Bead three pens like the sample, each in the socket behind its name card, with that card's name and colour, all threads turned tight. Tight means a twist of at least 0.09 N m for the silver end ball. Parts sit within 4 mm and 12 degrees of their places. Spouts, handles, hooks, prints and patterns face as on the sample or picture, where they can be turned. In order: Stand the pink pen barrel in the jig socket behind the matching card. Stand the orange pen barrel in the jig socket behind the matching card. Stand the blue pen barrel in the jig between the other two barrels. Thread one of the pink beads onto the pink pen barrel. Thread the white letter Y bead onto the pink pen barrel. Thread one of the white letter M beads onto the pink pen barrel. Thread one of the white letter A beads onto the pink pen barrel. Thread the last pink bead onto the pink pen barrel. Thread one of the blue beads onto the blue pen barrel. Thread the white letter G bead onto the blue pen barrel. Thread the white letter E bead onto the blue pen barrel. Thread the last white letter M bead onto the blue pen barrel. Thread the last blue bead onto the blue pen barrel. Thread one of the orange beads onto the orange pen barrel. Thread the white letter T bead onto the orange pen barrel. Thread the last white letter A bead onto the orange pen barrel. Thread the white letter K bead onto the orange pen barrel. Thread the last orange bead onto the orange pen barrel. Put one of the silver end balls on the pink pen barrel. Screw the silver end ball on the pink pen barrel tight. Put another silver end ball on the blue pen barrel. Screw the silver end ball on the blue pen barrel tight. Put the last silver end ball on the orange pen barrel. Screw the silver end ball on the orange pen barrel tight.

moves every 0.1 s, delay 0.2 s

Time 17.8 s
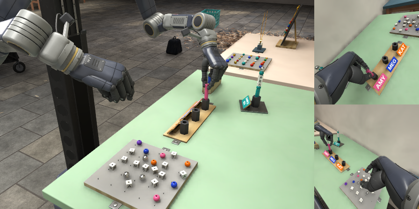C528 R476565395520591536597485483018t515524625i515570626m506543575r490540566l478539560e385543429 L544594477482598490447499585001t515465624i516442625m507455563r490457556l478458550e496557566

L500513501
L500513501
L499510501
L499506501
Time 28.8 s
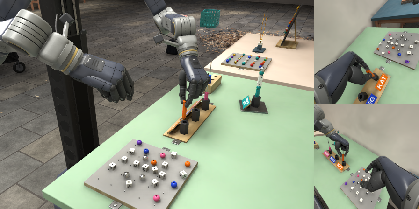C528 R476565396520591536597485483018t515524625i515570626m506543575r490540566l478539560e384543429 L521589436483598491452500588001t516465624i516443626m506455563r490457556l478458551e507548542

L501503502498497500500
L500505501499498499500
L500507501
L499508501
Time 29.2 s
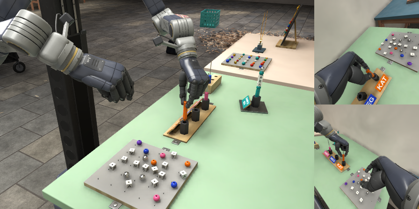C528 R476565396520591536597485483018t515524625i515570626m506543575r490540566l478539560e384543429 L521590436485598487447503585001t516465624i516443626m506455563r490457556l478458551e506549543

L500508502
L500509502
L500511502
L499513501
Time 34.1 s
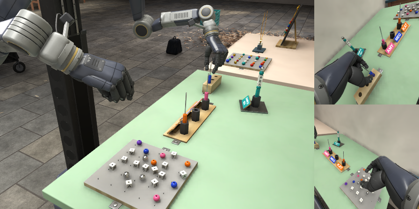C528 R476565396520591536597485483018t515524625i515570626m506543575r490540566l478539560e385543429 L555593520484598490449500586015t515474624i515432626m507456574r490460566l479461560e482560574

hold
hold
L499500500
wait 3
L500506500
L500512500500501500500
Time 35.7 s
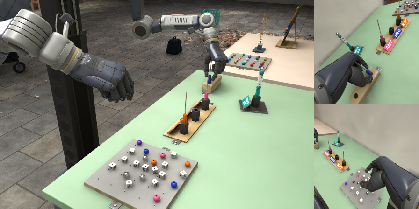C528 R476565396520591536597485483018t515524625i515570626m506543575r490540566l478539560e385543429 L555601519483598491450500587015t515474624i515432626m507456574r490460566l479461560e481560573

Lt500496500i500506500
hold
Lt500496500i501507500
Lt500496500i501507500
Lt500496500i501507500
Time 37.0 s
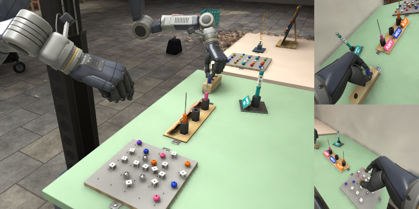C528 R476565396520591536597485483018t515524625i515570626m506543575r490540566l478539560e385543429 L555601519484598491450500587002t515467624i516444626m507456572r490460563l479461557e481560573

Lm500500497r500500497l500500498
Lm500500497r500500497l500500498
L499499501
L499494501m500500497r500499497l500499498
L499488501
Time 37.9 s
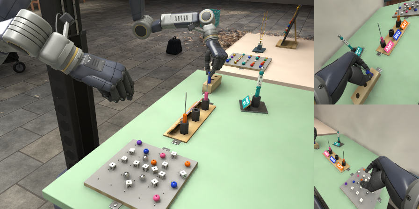C528 R476565396520591536597485483018t515524625i515570626m506543575r490540566l478539560e384543429 L555595519484598491450500587002t515467624i516444626m507456564r491459557l479460552e482560574

L484462475499501500500t501491498m500500499r500498499l500499500
L479472465e512497499
L477481458
L477487455
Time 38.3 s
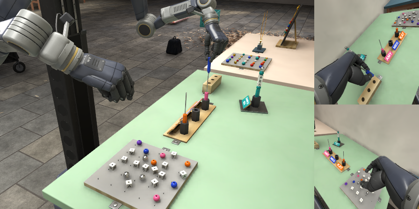C528 R476565396520591536597485483018t515524625i515570626m506543575r490540566l478539560e385543429 L551578513484598490451500587003t515467624i516444625m507455563r490458556l478458551e487559574

L479492453500501500500
L481496452
L482500451
L483504451
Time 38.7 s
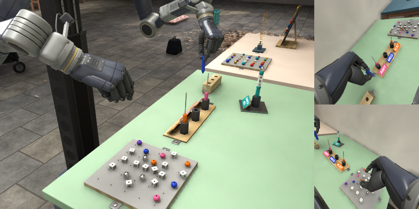C528 R476565396520591536597485483018t515524625i515570626m506543575r490540566l478539560e384543429 L542572493484598491451500587002t516467624i516444626m507455562r490457556l478458551e493557571

L485508452
L488513453499501500500e519490479
L491521458e515491481
L494528466
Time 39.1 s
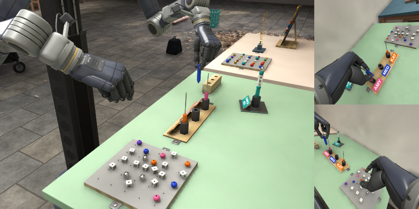C528 R476565396520591536597485483018t515524625i515570626m506543575r490540566l478539560e384543429 L534574469483598491452500588002t516467624i516444626m507455562r490457556l478458551e503553561

L497529480
L499524493
L500516501
L500508502
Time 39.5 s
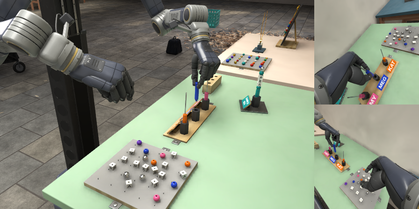C528 R476565395520591536597485483018t515524625i515570626m506543575r490540566l478539560e384543429 L532584456483598491453500588002t516467624i516444626m507455562r490457556l478458551e505552556

L501503502
hold
hold
hold
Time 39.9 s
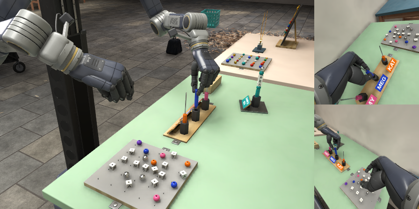C528 R476565396520591536597485483018t515524625i515570626m506543575r490540566l478539560e384543429 L532589456483598491453500588002t516467624i516444626m507455562r490457556l478458551e504553556

hold
hold
hold
L500499502
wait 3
L499500501501501501500
L500501501502501501500
L500503501
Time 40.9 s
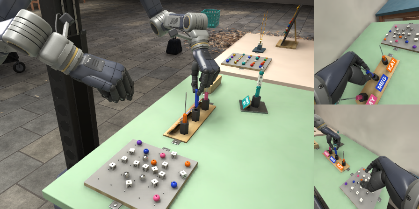C528 R476565396520591536597485483018t515524625i515570626m506543575r490540566l478539560e384543429 L533589456483598491452500588002t516467624i516444626m507455562r490457556l478458551e504553556

L499504501501500501500
L499506501
L500507501
L500508501
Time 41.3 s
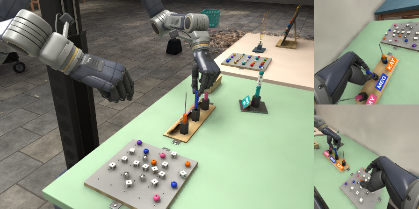C528 R476565396520591536597485483018t515524625i515570626m506543575r490540566l478539560e384543429 L533590456482598493453498588002t516467624i516444626m507455562r490457556l478458551e505552556

L499507501
L499509502
L500511502
L500513501
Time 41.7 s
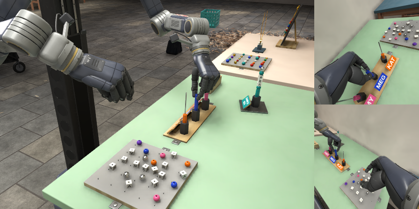C528 R476565396520591536597485483018t515524625i515570626m506543575r490540566l478539560e384543429 L533594456482598493453497588002t516467624i516444626m507455562r490457556l478458551e504553556

L500513501
L499510501
L499506502
hold
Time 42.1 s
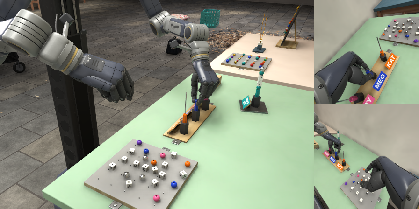C528 R476565396520591536597485483018t515524625i515570626m506543575r490540566l478539560e384543429 L533599456482598493453497588002t516467624i516444626m507455562r490457556l478458551e503553555

L500501502
hold
hold
R504504502499501501500t500504500i500496500 Lt500494498i501507498
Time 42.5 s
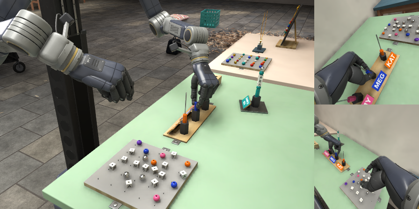C528 R476565396520591536597485483018t515524625i515570626m506543575r490540566l478539560e384543429 L533601456482598493453497588002t516467624i516444626m507455562r490457556l478458551e502554555

R510510503498503502500t500508499i500493499m500500499 L499498501500499500500t500498499i500502499
R519519506497506504500t500503500i500497500 L499494501t500501500i500499500
R527526508496509505500e511507502 L500487502500499500500t500502500i500498500
R531532509494510506500i500501500e514508502 L502476504499498500500t500503500i500497500
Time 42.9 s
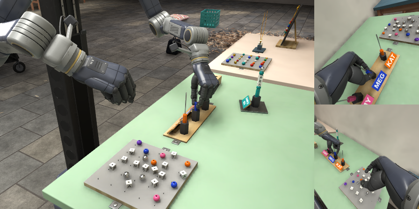C528 R478567396520592535597486481012t515527625i515566626m506543574r490540566l478539560e385543429 L533601456482598493453497588003t516467624i516443626m507455562r490457556l478458551e502554555

R532535509493511507500t500499500m500500501e517509502 L504466507498498500500t500504500i499496500
R531537508494511507500e520509503 L510460514497498501500t500509500i499489499m500501505r500502504l501502503
R529539507494511506500e522509503 L515459521496498501500t499506500m500501504r500501503l500501503
R525541507494511506500 L520463529496498501500t500504500i500493500m500501507r500502506l500501504
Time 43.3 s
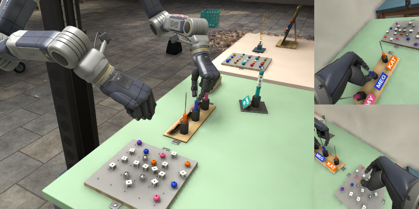C528 R490581398515596525595494468012t515528625i515566625m506543574r490540566l478539560e391547430 L533591457482598492451498587008t516470624i516440626m507455562r490457556l478458551e503553556

R519539506494510506500 L522469535496498502500t500501500r500501504l500501502
R511531504495508505500 L522474539496497502500m499500506r500500504l500500502e498500519
R504522502497505503500 L521479541496497501500m500501503r500500502l501502503e496501520
R500513501498503501500 L520483544496498501500m500500502r500500502
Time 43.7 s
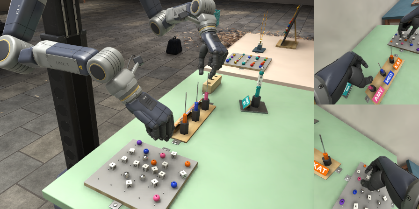C528 R501598401509598516589499454012t515528625i515566625m506543575r490540566l478539560e400551433 L542575468481597485448503585018t515476624i515430625m507456570r490459562l478460555e503554562

R499506501 L519486546497498501500m500500502r500500502l501501503
R499502501 L517488547497497501500r500500502
L515491548496497502500r500501501
L514493549496498502500r500501501
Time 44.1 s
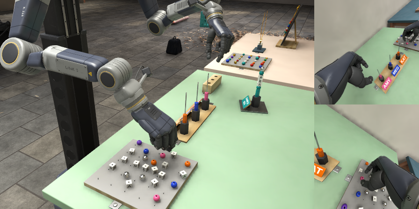C528 R502605401507599512586500450012t515528625i515566625m506543575r490540566l478539560e402553435 L551568487480596478444507583018t515477624i515429626m507457573r490459565l479462558e499555570

L512494550497498501500
L509497551497497501500
L506499551496497501500
L504500549496498502500e490501511
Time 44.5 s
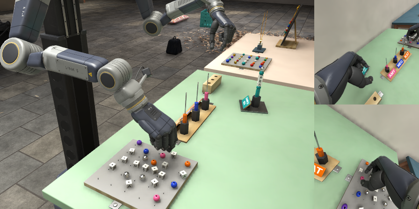C528 R503605401507599512586500450012t515528625i515566625m506543575r490540566l478539560e403553435 L557564510480594471440511579018t515477624i515429626m506457574r490460566l479461559e492557576

L502501545497498502500
L500501534
R499500500 L499501521499499500500
L499500509
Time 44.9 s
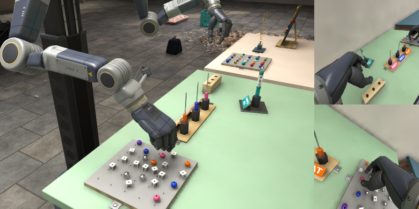C528 R502605401507599512586500450012t515528625i515566625m506543575r490540566l478539560e403553435 L559564528479591465437515576018t515477624i515429626m506457574r490460566l479461559e488557579

hold
hold
hold
hold
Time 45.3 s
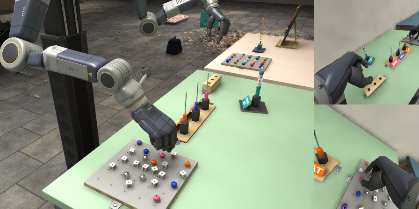C528 R502606401507599512586500450012t515528625i515566625m506543575r490540566l478539560e403553435 L559564534479591464437515576018t515477624i515429626m506457574r490460566l479461559e487558580

hold
hold
L498500500
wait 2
L499499500
hold
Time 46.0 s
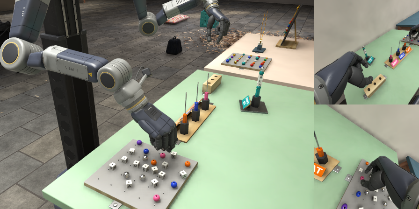C528 R502606401507599512586500450012t515528625i515566625m506543575r490540566l478539560e403553435 L558565533479591464436515576018t515477624i515429626m506457574r490460566l479461559e487558579

R499502500
R499507500
R499511500
R499513500
R499511500
R499507500
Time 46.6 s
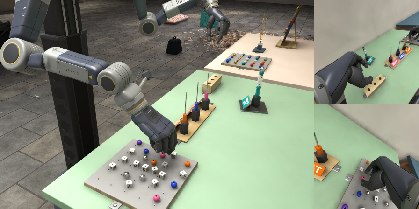C528 R502608401507599512586500450012t515528625i515566625m506543575r490540566l478539560e403553435 L558564533479591464437515576018t515477624i515429626m506457574r490460566l479461559e487558579

R499503500
hold
R499500501
hold
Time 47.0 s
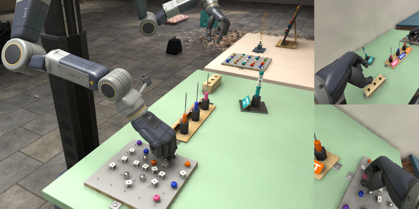C528 R502612401507599512586500450012t515527625i515566625m506543575r490540566l478539560e403553436 L558564533479591464437515576018t515477624i515429626m506457574r490460566l479461559e487558579

hold
R500500500
R500499499
hold
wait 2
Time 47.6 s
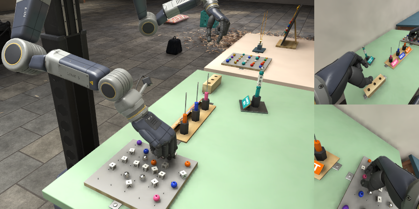C528 R503612401507599512586500450012t515527625i515566625m506543575r490540566l478539560e404553436 L558565533479591464437515576018t515477624i515429626m506457574r490460566l479461559e487558579

R499500500t500506500i500495500
hold
Rt500506500i500495500
Rt500506499i501495500
Rt500506499i501495500
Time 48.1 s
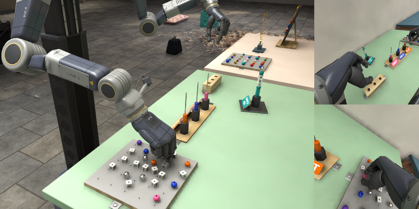C528 R503612400507599512586500450006t515532625i515562625m506543575r490540566l478539560e404553436 L558564533479591464437515576018t515477624i515429626m506457574r490460566l479461559e487558579

Rt500502499i500499499m500500499
Ri500499499r500500499l500500499
Rm500500498
hold
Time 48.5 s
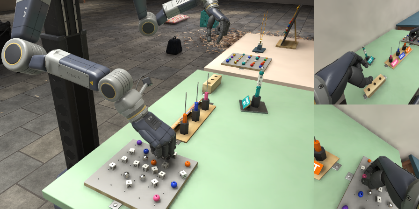C528 R503612400507599512586500450004t515533625i516561626m506543574r490540566l478539560e404553435 L558565533479591464437515576018t515477624i515429626m506457574r490460566l479461559e487558579

hold
R499496501
R499491501
R500482500e498496493
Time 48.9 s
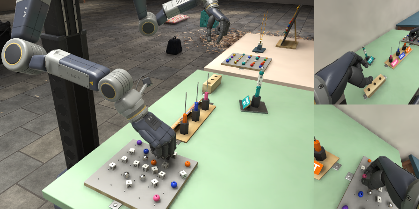C528 R503612400507599512586500450004t515533624i516561625m506543573r490540565l478539559e404553436 L558564533479591464437515576018t515477624i515429626m506457574r490460566l479461559e487558579

R500473501
R502462506
R505454511
R510454520
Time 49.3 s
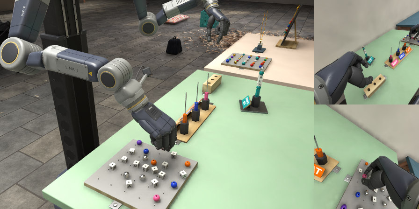C528 R503601401507599512586500450004t515533624i516561625m506543573r490540565l478539559e402552434 L558564533479591464437515576018t515477624i515429626m506457574r490460566l479461559e487558579

R515459528e512494487
R519464535e517493487
R521469539
R522476542
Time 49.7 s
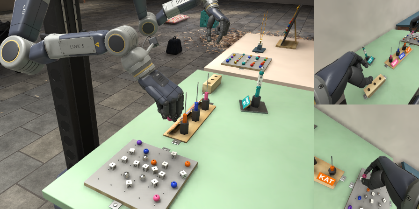C528 R508584410507599512586500450004t515533624i516561625m506543573r490540565l478539559e405551431 L558564533479591464436515576018t515477624i515429626m506457574r490460566l479461559e487558579

R523481543
R524485545e533494493
R525488546e535492494
R525492546e537493499
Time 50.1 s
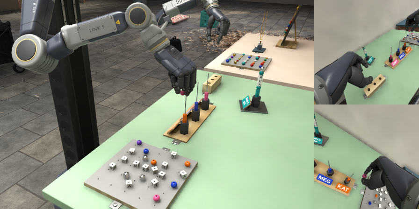C528 R518574429507599512586500450004t515533624i516561625m506543573r490540565l478539559e415549428 L558565533479591464437515576018t515477624i515429626m506457574r490460566l479461559e487558579

R525495546e538493503
R525498547e539493506
R525501547e539492510
R524504546e538492513
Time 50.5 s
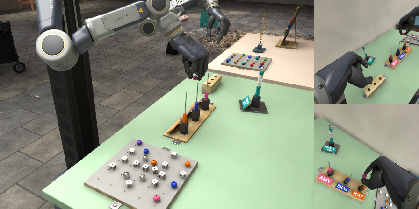C528 R531571451507599512586500450004t515533624i516561625m506543573r490540565l478539559e435545428 L558565533479591464437515576018t515477624i515429626m506457574r490460566l479461559e487558579

R523505543
R518506535
R512505524
R506503513
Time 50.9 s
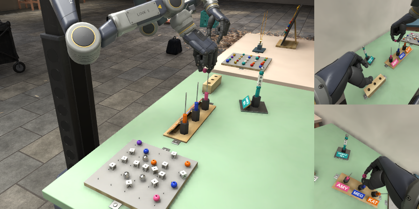C528 R540573468507599512586500450004t515533624i516561625m506543573r490540565l478539559e447543433 L558565534479591464436515576018t515477624i515429626m506457574r490460566l479461559e487558579

R502501506
hold
hold
hold
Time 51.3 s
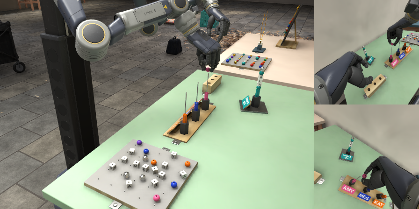C528 R543575474507599512586500450004t515533624i516561625m506543573r490540565l478539559e453542436 L558565534479591464437515576018t515477624i515429626m506457574r490460566l479461559e487558579

hold
hold
R498500499
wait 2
R498499500
hold
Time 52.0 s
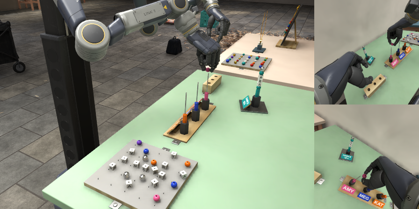C528 R543575473507599512586500450004t515533624i516561625m506543573r490540565l478539559e452542436 L558565534479591464437515576018t515477624i515429626m506457574r490460566l479461559e487558579

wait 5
R500500503
R502501505
R503502505
R501503503
R500504502
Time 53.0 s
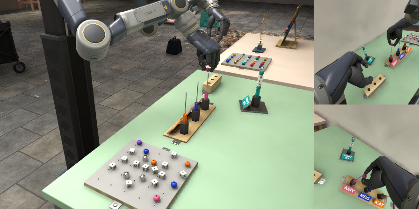C528 R543575475507599512587500450004t515533624i516561625m506543573r490540565l478539559e453542437 L558565534479591464437515576018t515477624i515429626m506457574r490460566l479461559e487558579

R499505500
R498506500
R498508500
R498512500e498501500
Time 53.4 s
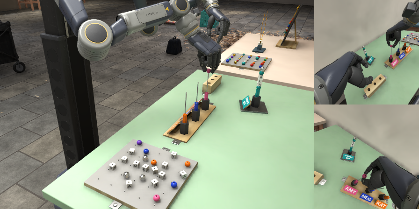C528 R544577476507599512586500450004t515533624i516561625m506543573r490540565l478539559e454542438 L558565534479591464437515576018t515477624i515429626m506457574r490460566l479461559e487558579

R499516499
R499517499
R498517500
R498517500
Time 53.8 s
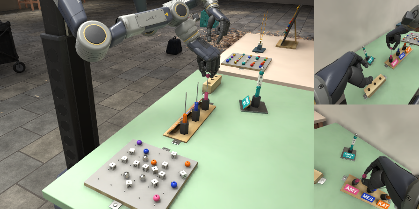C528 R544582476507599512586500450004t515533624i516561625m506543573r490540565l478539559e452543438 L558565534479591464437515576018t515477624i515429626m506457574r490460566l479461559e487558579

R499518500
R499518500
R498517500
R498511499
